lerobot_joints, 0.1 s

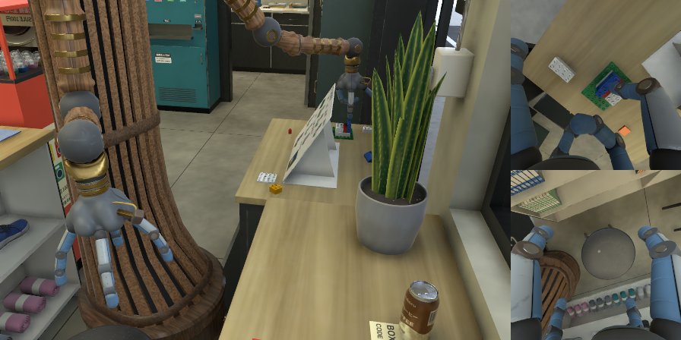R joints 21 -4 16 109 5 -99 99, 444 -499 899, 12 0 -99, -70 -71 -8, 195, tips 0 -110 179, 109 0 179, 0 109 179, -109 0 179. L joints 62 38 -11 46 10 -82 56, 488 838 863, 6 0 -100, 35 -94 3, 78, tips 0 47 179, 140 0 161, 0 -50 179, 26 0 113. Torso joints 584. Base. Camera 1064 -958 1487, -46 77 -45, 86 52 0
{"right_j1.pos": 21.1, "right_j2.pos": -4.3, "right_j3.pos": 16.2, "right_j4.pos": 109.1, "right_j5.pos": 5.4, "right_j6.pos": -99.5, "right_j7.pos": 98.6, "right_grip.pos": 100, "right_thumb_x.pos": 0.0, "right_thumb_y.pos": -109.6, "right_thumb_z.pos": 178.9, "right_index_x.pos": 109.4, "right_index_y.pos": 0.0, "right_index_z.pos": 179.0, "right_middle_x.pos": 0.0, "right_middle_y.pos": 109.4, "right_middle_z.pos": 179.0, "right_ring_x.pos": -109.4, "right_ring_y.pos": 0.0, "right_ring_z.pos": 179.0, "left_j1.pos": 61.7, "left_j2.pos": 37.8, "left_j3.pos": -10.8, "left_j4.pos": 46.3, "left_j5.pos": 9.8, "left_j6.pos": -81.6, "left_j7.pos": 56.0, "left_grip.pos": 40, "left_thumb_x.pos": 0.0, "left_thumb_y.pos": 47.4, "left_thumb_z.pos": 179.4, "left_index_x.pos": 140.3, "left_index_y.pos": 0.0, "left_index_z.pos": 160.5, "left_middle_x.pos": 0.2, "left_middle_y.pos": -49.8, "left_middle_z.pos": 178.9, "left_ring_x.pos": 25.6, "left_ring_y.pos": 0.0, "left_ring_z.pos": 113.4, "t1.pos": 584.5, "forward.pos": 0.0, "left.pos": 0.0, "turn_left.pos": 0.0}

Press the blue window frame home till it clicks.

{"right_j1.pos": 21.1, "right_j2.pos": -4.3, "right_j3.pos": 16.1, "right_j4.pos": 109.1, "right_j5.pos": 5.4, "right_j6.pos": -99.4, "right_j7.pos": 98.7, "right_grip.pos": 100, "right_thumb_x.pos": 0.0, "right_thumb_y.pos": -109.6, "right_thumb_z.pos": 178.9, "right_index_x.pos": 109.4, "right_index_y.pos": 0.0, "right_index_z.pos": 179.0, "right_middle_x.pos": 0.0, "right_middle_y.pos": 109.4, "right_middle_z.pos": 179.0, "right_ring_x.pos": -109.4, "right_ring_y.pos": 0.0, "right_ring_z.pos": 179.0, "left_j1.pos": 61.7, "left_j2.pos": 37.8, "left_j3.pos": -10.7, "left_j4.pos": 46.5, "left_j5.pos": 9.7, "left_j6.pos": -82.0, "left_j7.pos": 56.0, "left_grip.pos": 41, "left_thumb_x.pos": 0.0, "left_thumb_y.pos": 49.3, "left_thumb_z.pos": 178.5, "left_index_x.pos": 140.6, "left_index_y.pos": 0.0, "left_index_z.pos": 160.6, "left_middle_x.pos": 0.3, "left_middle_y.pos": -49.7, "left_middle_z.pos": 179.0, "left_ring_x.pos": 25.6, "left_ring_y.pos": 0.0, "left_ring_z.pos": 113.3, "t1.pos": 584.5, "forward.pos": 0.0, "left.pos": -0.1, "turn_left.pos": 0.0}
